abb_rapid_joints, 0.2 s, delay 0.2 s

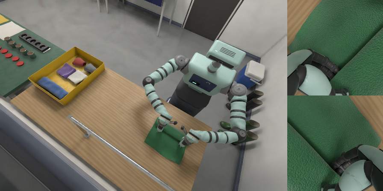R joints 84 42 -68 86 110 -103 93, 530 -93 831, -54 1 -84, 84 0 -54, 26, tips 12 20 105, 18 59 105, 4 59 105. L joints 83 41 -66 85 109 -105 93, 533 86 831, -55 0 -84, -84 1 55, 26, tips 12 -20 104, 18 -59 105, 4 -59 105. Torso joints 178. Base. Camera 940 -118 1832, -48 -21 -85, -53 84 10
T_ROB_R: MoveAbsJ [83.8,42.4,-68.4,86.4,109.6,-103.0,93.3], vmax, fine, tool0;
T_ROB_R: g_MoveTo 26.5;
T_ROB_R: Set_thumb [12.5,19.9,104.6];
T_ROB_R: Set_index [17.9,59.0,105.5];
T_ROB_R: Set_middle [3.5,59.0,105.0];
T_ROB_L: MoveAbsJ [82.8,40.5,-66.3,84.8,109.3,-105.2,92.9], vmax, fine, tool0;
T_ROB_L: g_MoveTo 25.9;
T_ROB_L: Set_thumb [12.3,-20.2,104.2];
T_ROB_L: Set_index [18.0,-58.7,105.0];
T_ROB_L: Set_middle [3.8,-58.9,104.9];
Set_torso [178.1];
Set_base [0.0,0.0,0.0];

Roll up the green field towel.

T_ROB_R: MoveAbsJ [82.2,44.3,-66.9,92.8,102.2,-101.6,96.9], vmax, fine, tool0;
T_ROB_R: g_MoveTo 31.2;
T_ROB_R: Set_thumb [12.5,17.4,104.6];
T_ROB_R: Set_index [17.9,61.4,105.5];
T_ROB_R: Set_middle [3.6,61.4,105.1];
T_ROB_L: MoveAbsJ [81.9,42.9,-66.0,91.7,102.0,-102.2,96.2], vmax, fine, tool0;
T_ROB_L: g_MoveTo 31.2;
T_ROB_L: Set_thumb [12.2,-17.3,104.2];
T_ROB_L: Set_index [18.0,-61.1,104.9];
T_ROB_L: Set_middle [3.8,-60.3,104.9];
